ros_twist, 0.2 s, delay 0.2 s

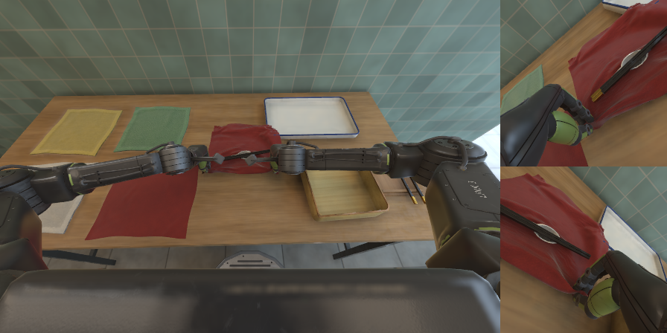R 453 -90 21, 0 -2 -100, 100 1 0, 0, tips 16 32 123, 23 45 124, 7 45 124, -10 43 56, -22 42 51. L 450 161 21, -1 -5 -100, -100 0 1, 0, tips 14 -37 125, 23 -50 125, 6 -51 125, -10 -43 56, -22 -42 51. Base. Head 0 57. Camera 93 1 585, 54 0 -84, 0 -100 0

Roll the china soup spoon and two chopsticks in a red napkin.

right_twist: {linear: {x: -0.023, y: -0.004, z: 0.000}, angular: {x: -0.01, y: 0.02, z: 0.00}}
right_gripper: {position: 0.000}
right_thumb: {thumb_x: 0.000, thumb_y: 0.000, thumb_z: 0.000}
right_index: {index_x: 0.000, index_y: 0.000, index_z: 0.000}
right_middle: {middle_x: 0.000, middle_y: 0.000, middle_z: 0.000}
right_ring: {ring_x: 0.000, ring_y: 0.000, ring_z: 0.000}
right_little: {little_x: 0.000, little_y: 0.000, little_z: 0.000}
left_twist: {linear: {x: -0.014, y: 0.000, z: -0.001}, angular: {x: 0.00, y: 0.00, z: 0.00}}
left_gripper: {position: 0.000}
left_thumb: {thumb_x: 0.000, thumb_y: 0.000, thumb_z: 0.000}
left_index: {index_x: 0.000, index_y: 0.000, index_z: 0.000}
left_middle: {middle_x: 0.000, middle_y: 0.000, middle_z: 0.000}
left_ring: {ring_x: 0.000, ring_y: 0.000, ring_z: 0.000}
left_little: {little_x: 0.000, little_y: 0.000, little_z: 0.000}
cmd_vel: {linear: {x: 0.000, y: 0.000}, angular: {z: 0.00}}
head: {pan: 0.00, tilt: 0.00}
